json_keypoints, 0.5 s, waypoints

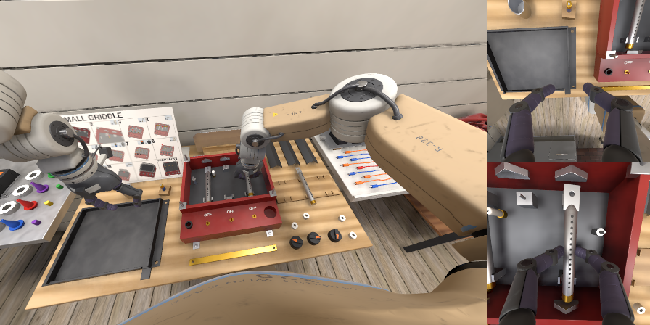R 459 -81 914, 26 0 -97, 0 -100 0, 13, tips 0 -14 145, 0 16 146. L 326 272 1054, 0 0 -100, 0 -100 0, 44, tips 0 31 146, 0 -30 147. Base. Camera 94 -10 1456, 63 -10 -77, -15 -99 0
{"right": {"points": [428.5, -81.8, 1030.2, 459.4, -64.9, 914.3, 459.4, -97.9, 914.2], "thumb": [0.0, -13.7, 145.5], "index": [0.0, 15.8, 146.0]}, "left": {"points": [326.0, 272.0, 1173.6, 325.9, 239.9, 1053.6, 325.9, 304.2, 1053.6], "thumb": [0.0, 31.0, 145.9], "index": [0.0, -29.9, 146.6]}, "base": [0.0, 0.0, 0.000]}

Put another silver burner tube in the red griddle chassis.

{"right": {"points": [429.3, -79.6, 1019.3, 459.6, -69.2, 903.2, 459.4, -89.2, 903.1], "thumb": [0.0, 11.6, 132.5], "index": [0.0, -20.3, 125.1]}, "left": {"points": [326.0, 272.4, 1173.4, 325.9, 240.5, 1053.4, 325.9, 304.8, 1053.5], "thumb": [0.0, 30.7, 146.0], "index": [0.0, -30.9, 146.3]}, "base": [0.0, -0.4, 0.000]}
